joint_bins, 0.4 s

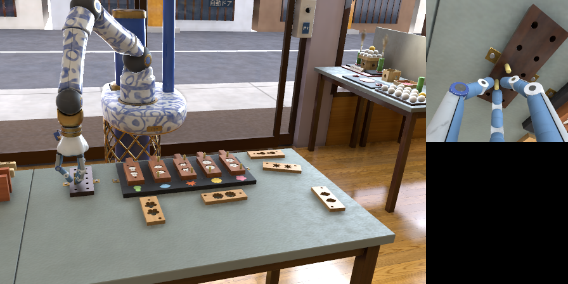R joints 46 48 17 101 -23 35 -105, 457 -258 39, -1 0 -100, 0 100 0, 13, tips 0 -15 146, 13 7 146, -13 7 146. Torso joints 576. Base. Camera 1715 -233 664, -88 30 -37, 30 95 5

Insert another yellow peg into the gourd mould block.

128 128 128 128 128 128 128 0 128 133 128 124 126 128 132 126 128 128 128 128 128
